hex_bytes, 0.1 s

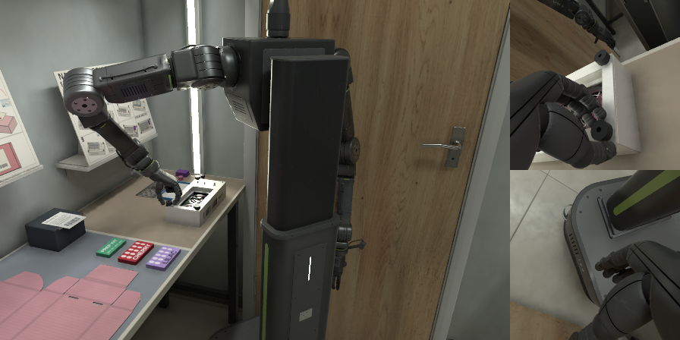R 343 889 1196, 29 82 49, -43 57 -70, 81, tips 13 -10 103, 18 89 104, 3 90 105, -11 90 102, -24 88 86. L -280 564 1149, 0 100 0, -98 0 -18, 24, tips 13 -21 105, 20 -58 105, 5 -58 105, -8 -34 55, -18 -33 50. Base. Camera 1400, 1 36 93, 100 -2 0

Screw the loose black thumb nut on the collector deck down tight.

8008008008008008000008008008008008008008008008008008008008008008008047FC80080180181AD167FF7DA80080081A80080081F800800800800800800800800800800
